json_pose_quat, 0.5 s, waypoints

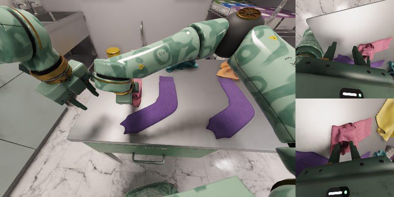R 519 -3 892, 51 -11 -85, 83 -17 53, 29. L 470 137 942, 13 -11 -98, 76 -63 17, 49. Base. Head -12 50. Camera 218 -16 1205, 63 -13 -77, -21 -98 0
{"right": {"position": [0.519, -0.003, 0.892], "rotation": [0.214, 0.747, 0.606, 0.170], "gripper": 0.029}, "left": {"position": [0.470, 0.137, 0.942], "rotation": [0.080, 0.901, 0.424, 0.035], "gripper": 0.049}, "base": [0.000, 0.000, 0.000], "head": [-0.209, 0.873]}

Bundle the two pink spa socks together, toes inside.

{"right": {"position": [0.526, -0.003, 0.931], "rotation": [0.174, 0.758, 0.612, 0.143], "gripper": 0.034}, "left": {"position": [0.470, 0.138, 0.939], "rotation": [0.075, 0.902, 0.424, 0.032]}}
